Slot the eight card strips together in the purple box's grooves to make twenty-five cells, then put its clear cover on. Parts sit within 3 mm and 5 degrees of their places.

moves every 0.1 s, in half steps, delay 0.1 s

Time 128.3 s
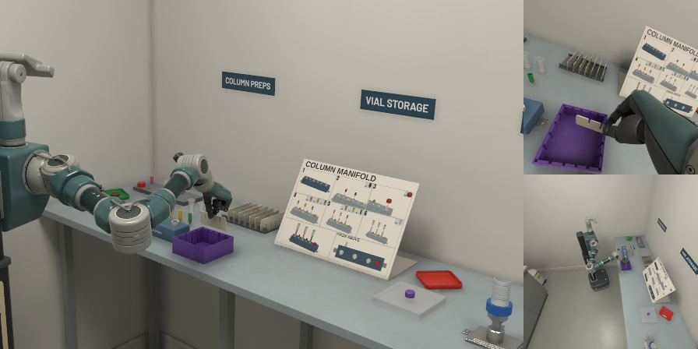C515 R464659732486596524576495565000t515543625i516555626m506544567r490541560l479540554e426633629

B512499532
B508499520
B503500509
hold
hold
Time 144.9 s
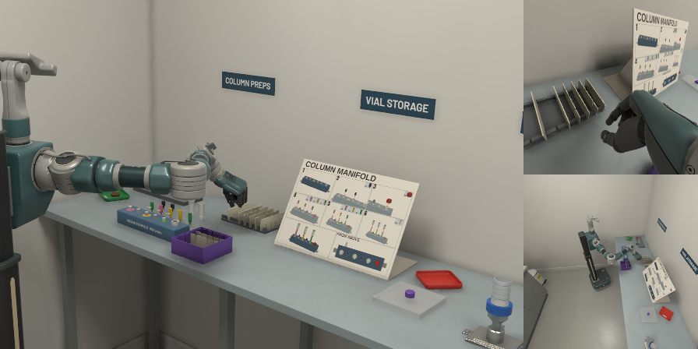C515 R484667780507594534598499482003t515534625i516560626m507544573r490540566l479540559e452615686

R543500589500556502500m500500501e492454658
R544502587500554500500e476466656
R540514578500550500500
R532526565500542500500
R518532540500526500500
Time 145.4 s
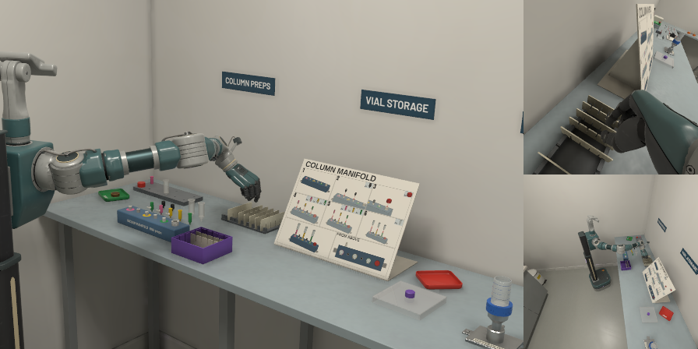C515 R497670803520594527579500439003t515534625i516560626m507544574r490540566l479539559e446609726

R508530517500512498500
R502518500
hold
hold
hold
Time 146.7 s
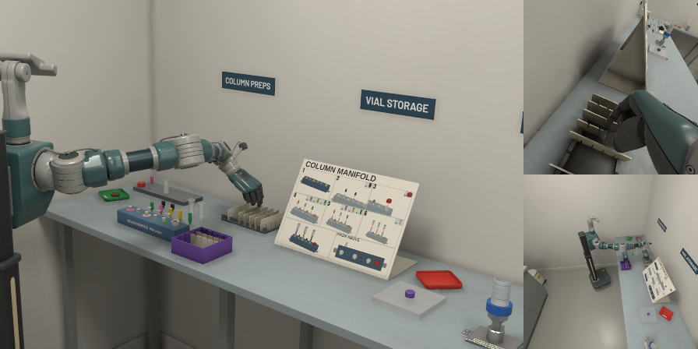C515 R498674804522594526576500435003t515534625i516560626m507544574r490540566l479539559e444612731

R498524498
R498530498
R498526500
R496514500
R496502498
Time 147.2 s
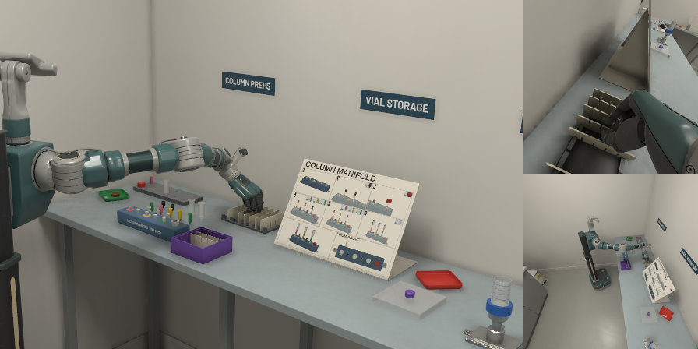C515 R499681805522594526576500435003t515534625i516560626m507544574r490540566l479539559e444615732

R496498498
hold
Rt500503500i500496500
Rt500505500i501494500
Rt500505500i501494500
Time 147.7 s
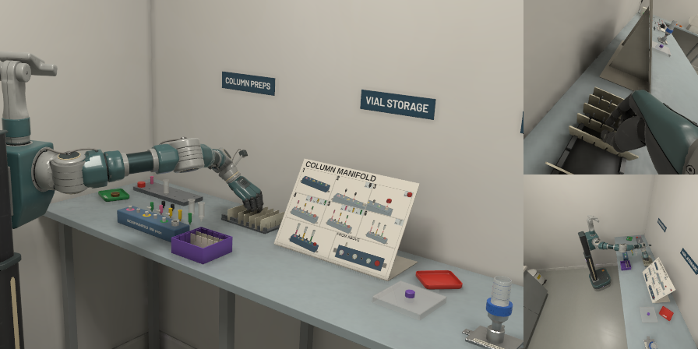C515 R499681804522594526576500435000t515536625i516557626m507544574r490540566l479539559e444615732

Rt500505500i501494500
Rt500505500
Rt500504498i500494498r500500499
R496494498t501506497i501494497m500500497r500500497l500500498
R496482498i501496498
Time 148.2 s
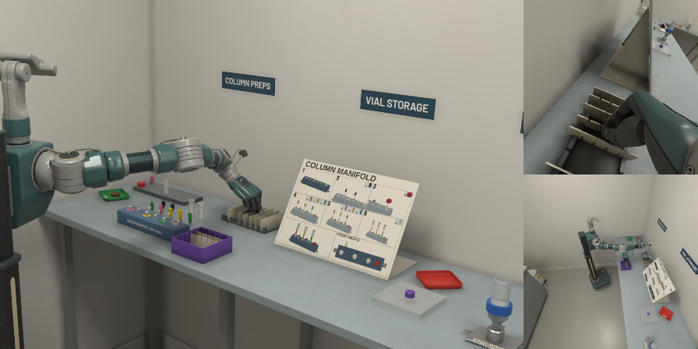C515 R498681804522594526576500435000t515538625i517550625m507544572r490540564l479539558e444615732

R498464498m500500497r500500497l501500497
R498442498t500507498m500500497r500500497
R494428495m500500497r500500497l500500498
R486424479500490500500
R474434455500474500500m500500498r500501498l500501498
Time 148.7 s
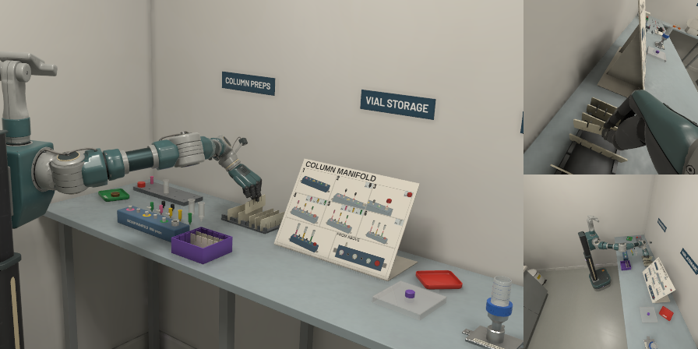C515 R497664802521594527579500439000t515537625i517550625m507544568r490540560l478540555e445608727

R463458428498460500500
R451482411498450500500
R445496406498446502500
R443500408498444502500
R445500410496444500500
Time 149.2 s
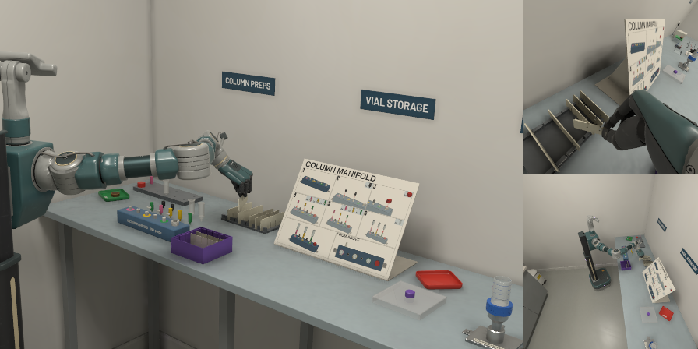C515 R484661781508595532597500477000t515537625i517550625m507544567r490541559l479541554e452613688

R447498410496444500500
R453498411498446500500t502508498i500499499m500500499r500501499
R457500411498446500500e452584379
R457500411498444500500
R452500413498444500500
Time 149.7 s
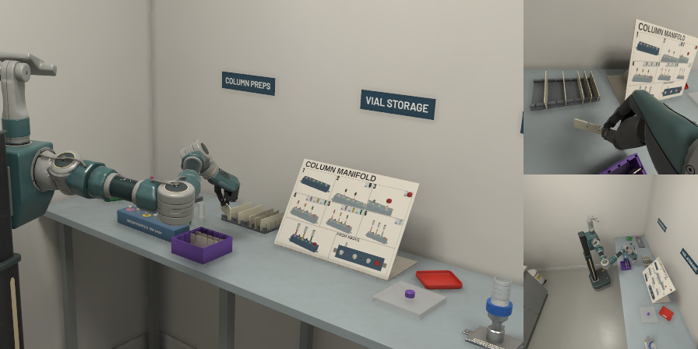C515 R471661757493595530596499528000t515538625i517550625m507544566r490542559l479541554e442633654

R447500408496444498500e425568410
R439500409496446498500e420564418
R440508418498452500500e422550432
R446520432498460500500e429538445
R466526458498474500500e449526463
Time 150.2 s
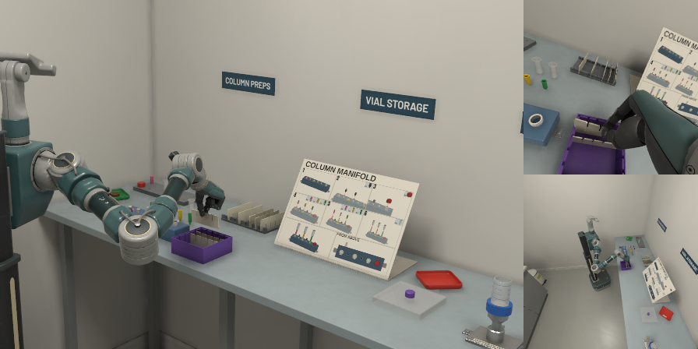C515 R456663734482596523574497568000t515538625i517550625m507544566r490542559l479541554e421648634

R484528480498488502500e472514481
R495520493498496502500
hold
R498500502
hold
hold
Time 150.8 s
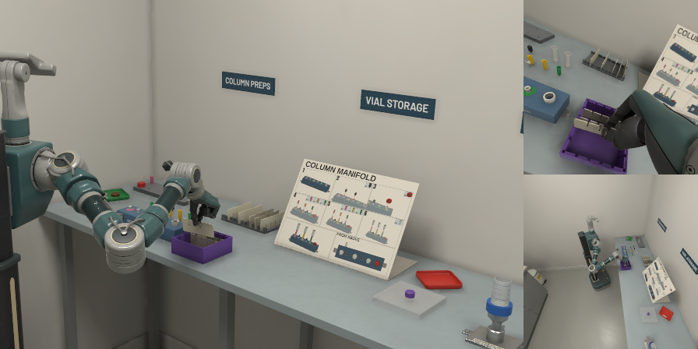C515 R454667732481596521570498572000t515538625i517550625m507544566r490542559l479541554e417650632

hold
R500500502
R500500504
hold
R498500502
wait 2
R502506504498500502500
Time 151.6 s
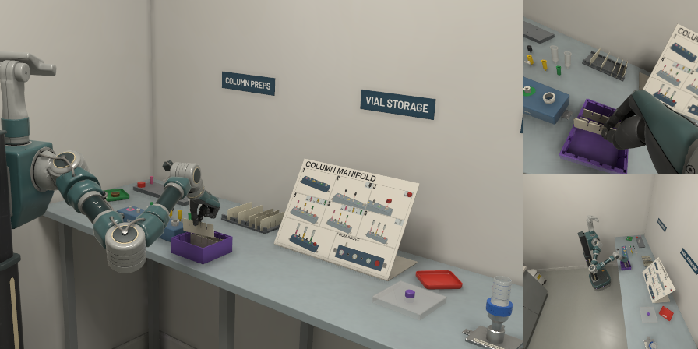C515 R454667732481596521570498572000t515538625i517550625m507544566r490542559l479541554e418650632

R503510506496502502500
R504510504496502502500
R500506502
R498508502
R498512502
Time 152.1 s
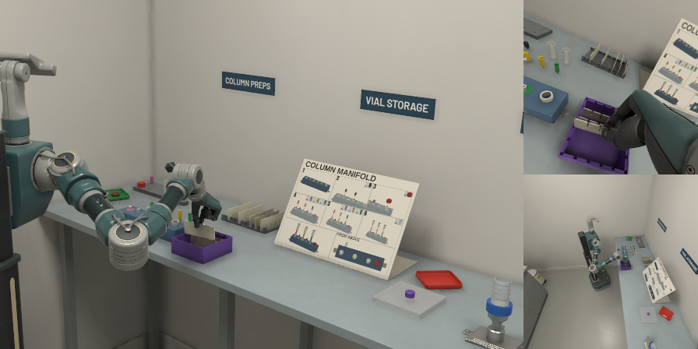C515 R455670733480596519570501571000t515538625i517550625m507544566r490542559l479541554e419648632

R496510504
R494506503
R496508502504500504500
R500514498505502509500e490516499
hold
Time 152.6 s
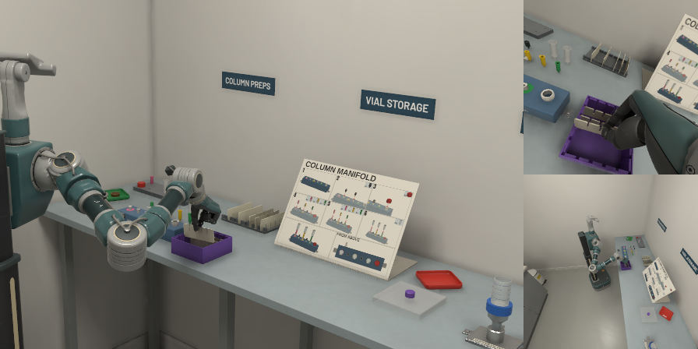C515 R454673733477595521571502571000t515538625i517550625m507544566r490542559l479541554e418650632

R500502502502500502500
R498500502
hold
hold
hold
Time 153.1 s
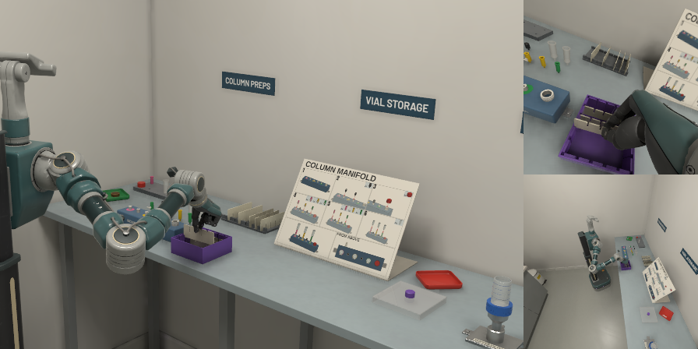C515 R454673733476595522571502571000t515538625i517550625m507544566r490542559l479541554e418650632

R500514500502500502500
R500528498504500504500
R500536498
R498536500
R498530502e497488492
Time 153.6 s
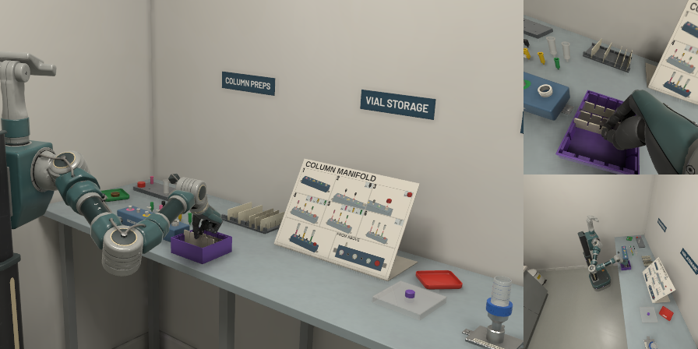C515 R454680733474594523571502571000t515538625i517551625m507544566r490542559l479541554e415651631

R498520502e501480492
R498510500e501488494
hold
hold
hold
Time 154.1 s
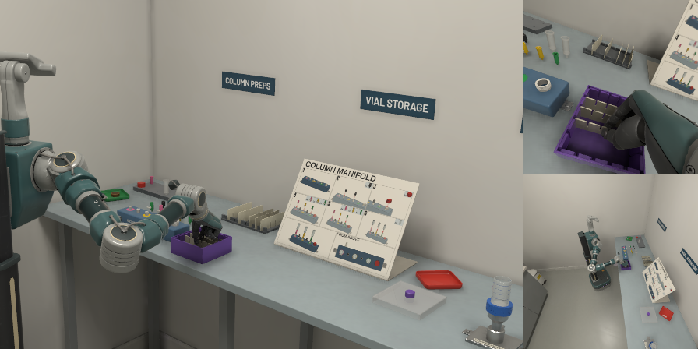C515 R454683733474594523571502571000t516538625i517551625m507544566r490542559l479541554e415649630

R498500502t500504499i500499500
R498496502t500501500i500501500
R498488502t500499500
R498480502t501498500i500501501
R498468502t500498500i499503501
R500456502t500498500i499504501
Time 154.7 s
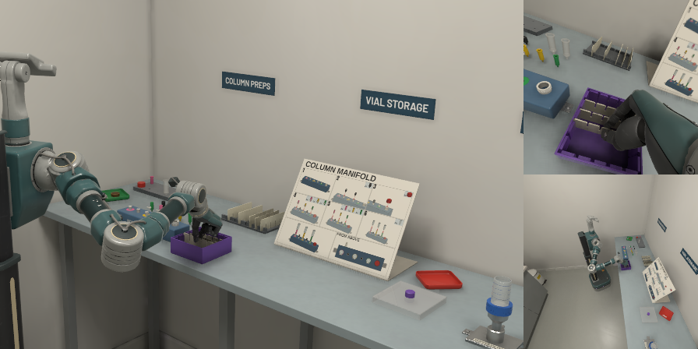C515 R454679733474594523571502571000t516536625i517552626m507544566r490542559l479541554e416647630

R505446509500506500500t500494499i499509500m500500503r500500502l500500502e517494512
R514442523500514500500t500497499i499506499m500500505r500498503l500499504e532492523
R535456548500532500500t500500499m500500506r500498504e554478540
R555476570500546500500t500502500m500500502r500498503l501499503e571466555
R564490581500554498500t500502500m500500502r500500502l500500502e577462572
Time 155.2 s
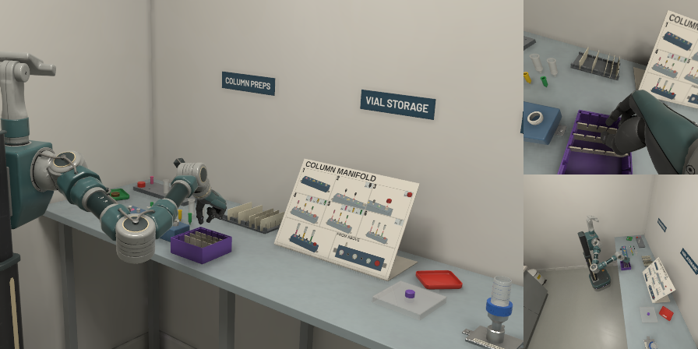C515 R462667742479594528584503554004t515533624i516560625m507544572r490539563l479539558e428642638

R564496585500556498500m500500502r500500502e576454580
R564500585500558498500l500500501e575440592
R564500583500558498500r500500502e570428605
R562500583500556498500i500499500r500501501e559426614
R562500583498556498500
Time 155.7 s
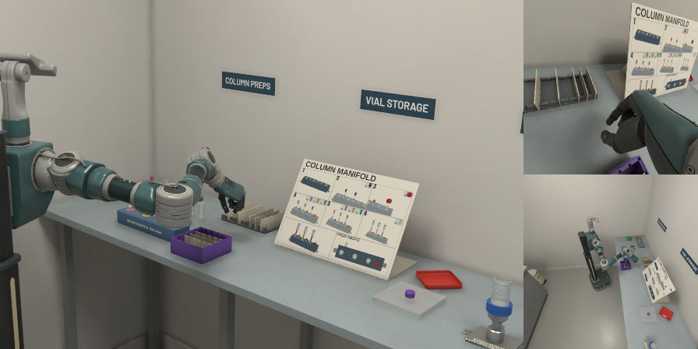C515 R481667765497594534600502504003t515534624i516560625m507544574r490540566l479539559e447626664

R564498583498558498500
R564500583500558498500
R562500583500556498500
R560502580500556498500e488456658
R555514574500552498500
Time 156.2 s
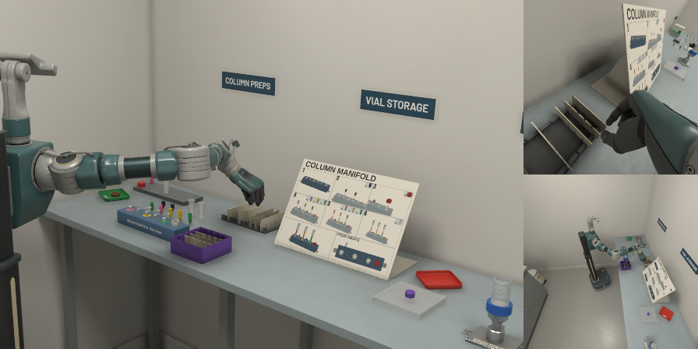C515 R500667787515594530588501453003t515534624i516559625m507544574r491540566l479539559e451609704

R546526563500544498500
R528536537500528498500
R511534513500512498500
R502518498
R498504498
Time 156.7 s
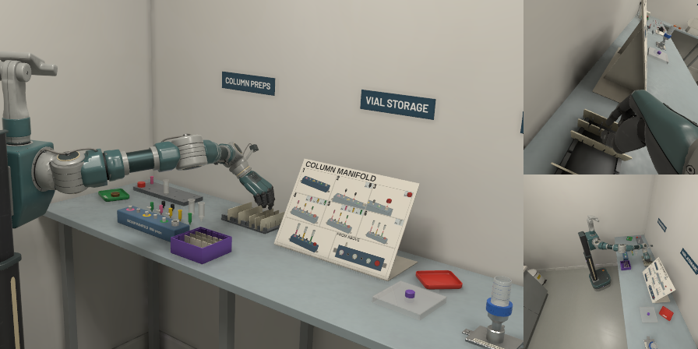C515 R508675796523594526575500434003t515534624i516559625m507544574r490540566l479539559e446611725

hold
hold
hold
hold
R496498496
R497496494
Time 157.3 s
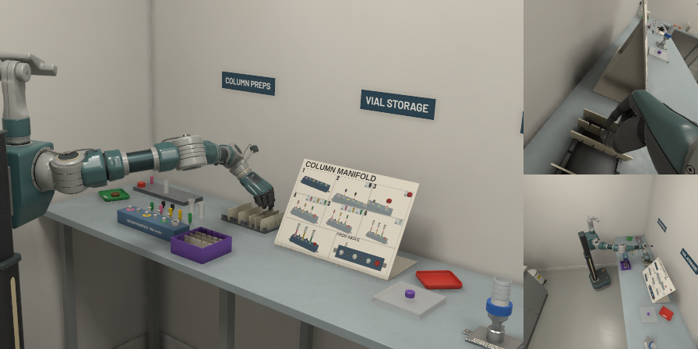C515 R508675796523594526576500435003t515534624i516559625m507544574r490540566l479539559e446611725

hold
hold
hold
R498512498
R498524498
R496528500
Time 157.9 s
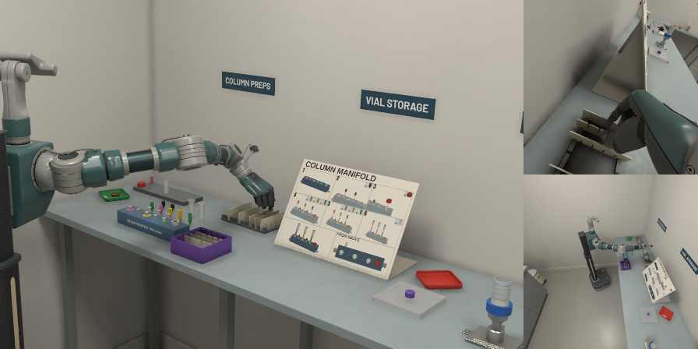C515 R508677796523594525576500435003t515534624i516559625m507544574r490540566l479539559e446612725

R496526500
R496516498
hold
hold
Rt499502500i500498500
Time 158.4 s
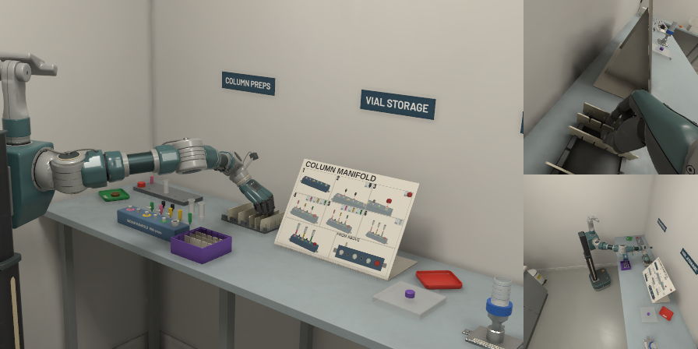C515 R508681796523594526576500435003t515534624i516559625m507544574r490540566l479539559e446614726

Rt500504500i501495500
Rt500504500
Rt500504500i501495500
Rt500504500i501495500
Rt500504500i500496500
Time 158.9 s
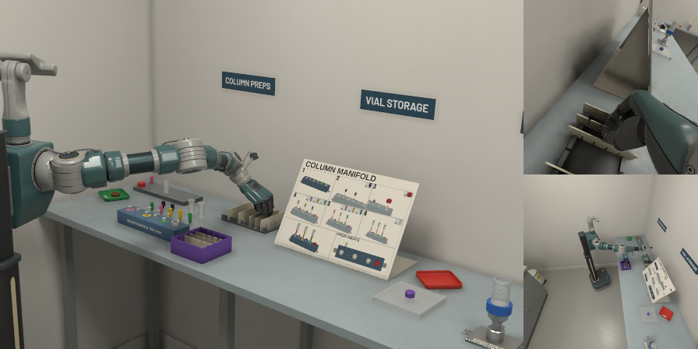C515 R508681796523594526576500435000t515538624i517554626m507544574r491540566l479539559e446614726

Rt500502499i500497499
Rt501505498i501494497m500500498r500500498l500500498
Ri501496498m500500497r500500497
Rt500507498m500500497l501500497
R496494500t500506498i500498499m500500497r500500497
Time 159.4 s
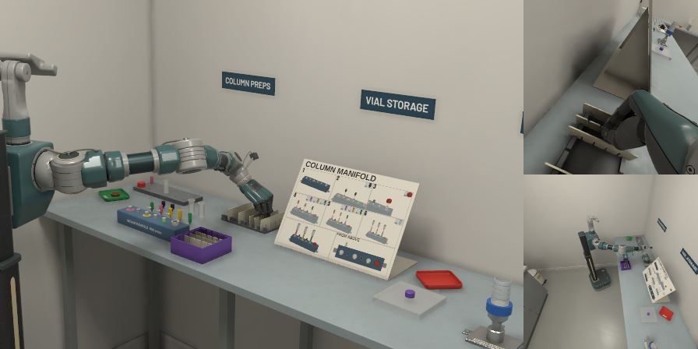C515 R508681796523594526576500434000t515538625i517550625m507544571r491540563l478539557e446614726

R496480500m500500497l501501498
R496462500
R498442498m500500497r499501498l500501498
R495428493
R482426478500490502500
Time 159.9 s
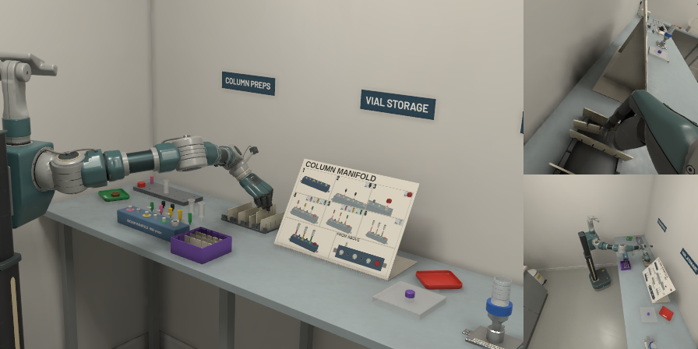C515 R508672796523594526576500435000t515537624i517550625m507544567r490541560l479540554e447609724

R466434458500476502500
R451458431498460500500
R434482415498450500500
R427496408498446502500
R425500410498444502500
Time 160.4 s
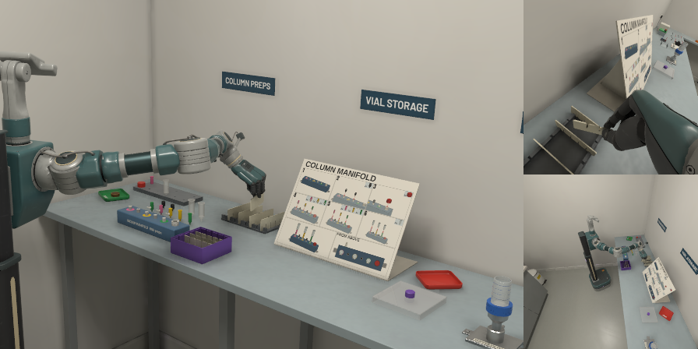C515 R496661780513594530592500461000t515537624i517550625m507544566r490541560l479541554e452611689

R426500412498442502500
R430500413496442500500
R438500413496444500500t502507498i500499499r500501499e453590383
R444500416498444502500e442592394
R442500418498444502500e433586405
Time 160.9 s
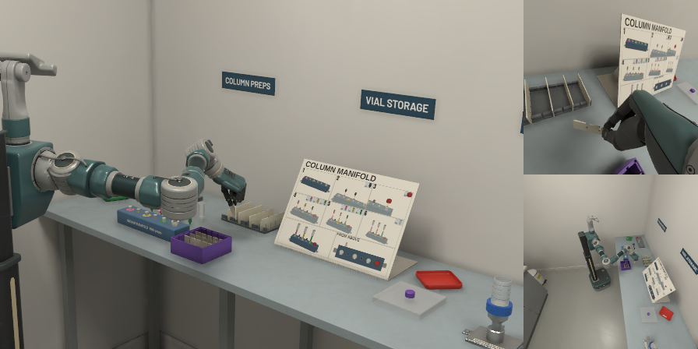C515 R477661757496595530599500513000t515537624i517550625m507544566r490541559l479541554e442634655

R436500415498444500500e426574414
R426500414498446500500e421562422
R422502416496450500500e420552432
R427508426496456500500e423544444
R436518439498462500500e428536455
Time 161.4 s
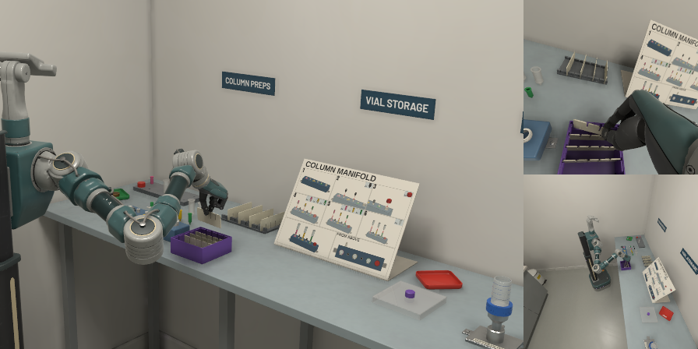C515 R458661735484596524581499558000t515537624i517550625m507544566r490542559l479541554e421651635

R458528462498476500500e447524469
R480528482498488502500e470516483
R492518495e487506493
hold
hold
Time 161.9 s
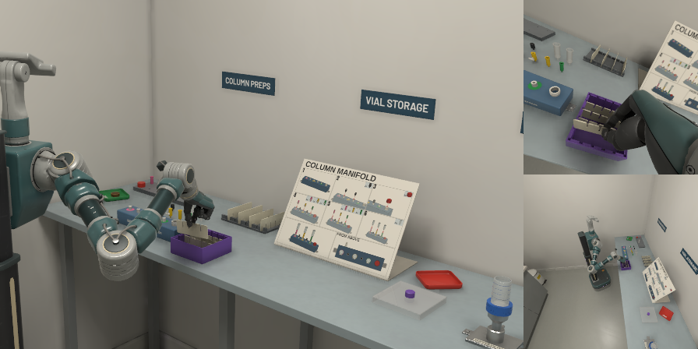C515 R450667727480596520571500570000t515537624i517550625m507544566r490542559l479541554e413654631

R498500502
hold
hold
R500500504
R500502504
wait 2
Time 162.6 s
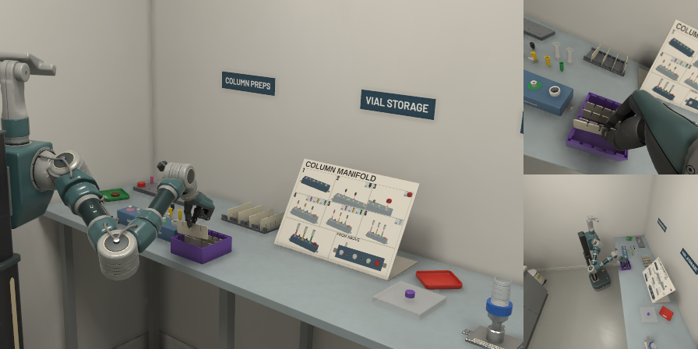C515 R450667728480596520571501570000t515537624i517550625m507544566r490542559l479541554e413654631

hold
R500506502
R502512504498504502500
R502516502
R500516502
R496512504
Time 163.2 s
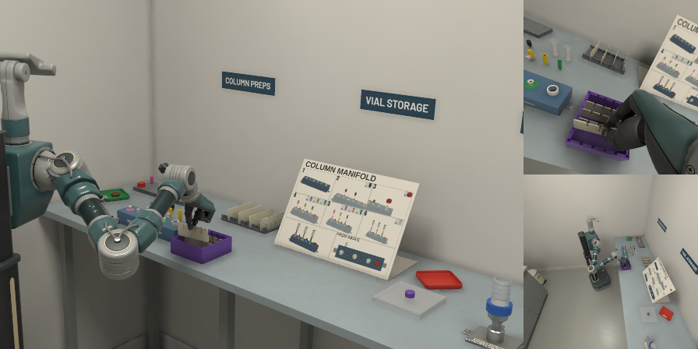C515 R450670728479596519572502569000t515537624i517550625m507544566r490542559l479541554e413654630

R493506505
R496508504504500504500
R500512500505500509500e491500491
R502510498505500507500
hold
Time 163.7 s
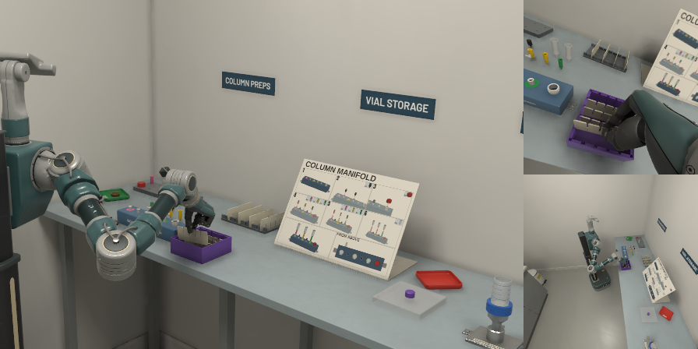C515 R450673728476595522572503569000t515537624i517550625m507544566r490542559l479541554e412654629

hold
hold
R500512500500500502500e499486492
R500528500502500504500e496474483
R500536500502500504500e496468481
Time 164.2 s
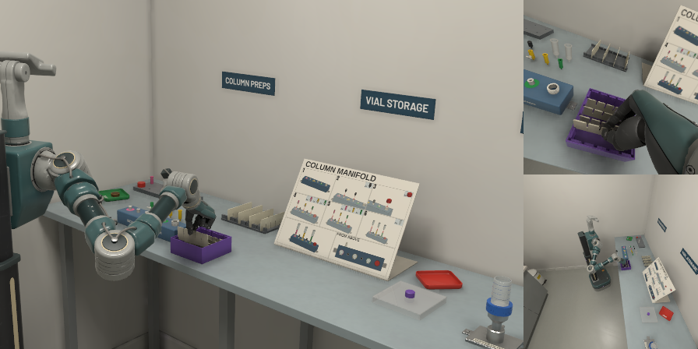C515 R450675728474594523572503569000t515537624i517550625m507544566r490542559l479541554e411651628

R498536500e497470486
R498530500e499474490
R498522502e501482494
Re500490496
hold
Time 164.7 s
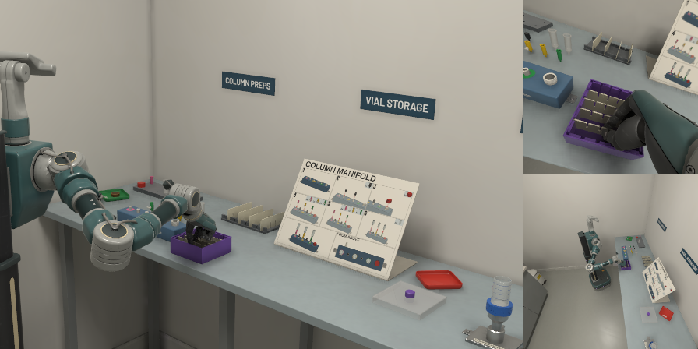C515 R450683728473593523572504569000t515537624i517550625m507544566r490542559l479541554e411645625

hold
Rt501506499i500499500e502492498
R498498502t500502499i500500501e504484496
R500488502t500499500e506478497
R500478502t500498500i500501500e506478497
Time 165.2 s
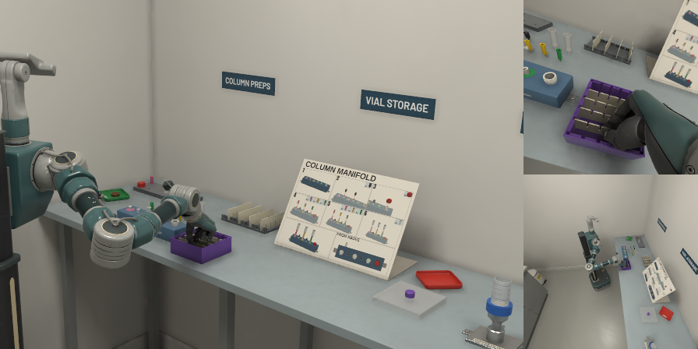C515 R450682728473593523572504569000t515537624i517551626m507544566r490542559l479541554e412642625

R498468502t500498500
R498458502t500498500i499503501
R501444508500502500500t501495499i499509501m500500501r500500501l500500501
R506436521500504500500t500494499i498513500m500500504r500500502l500499502e529488515
R519448552500512500500t500497500i499508500m500500506l500499504e558486540
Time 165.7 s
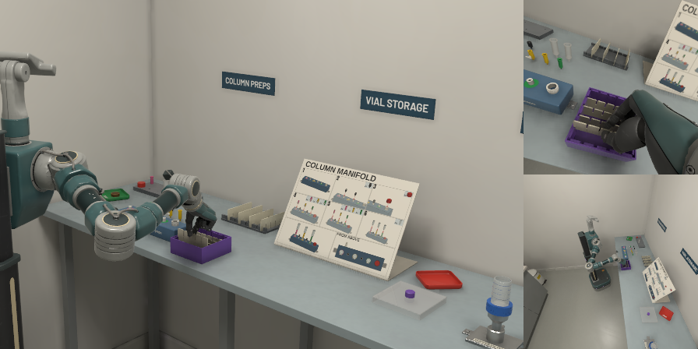C515 R451671729473593524573504568002t515532624i516554626m507544567r490542559l478541554e415638626

R532464586500520500500t500501501m500500506r500500502l500499504e582476560
R536482606500526500500t500504501i500501500m500499503r500500502l501499503e592470582
R531494616500530498500t500504500i500499500m499500502r500500502l500500502e589466591
R514500620500532498500r500500502l501500501e584460603
R494500620500534498500r500500502e577454616
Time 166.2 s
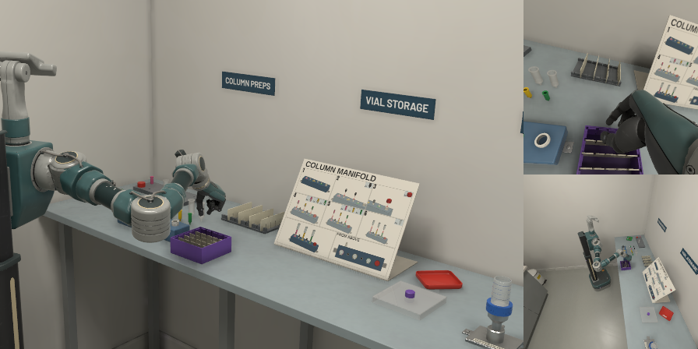C515 R460664754479593529586504551003t515533625i516560626m506543574r490541563l478539559e439629649

R476500618500536498500
R464500617500538498500r500499501
R462500617500540498500r500499501
R468500617500542498500r500499501
R476498620500540498500e506456665
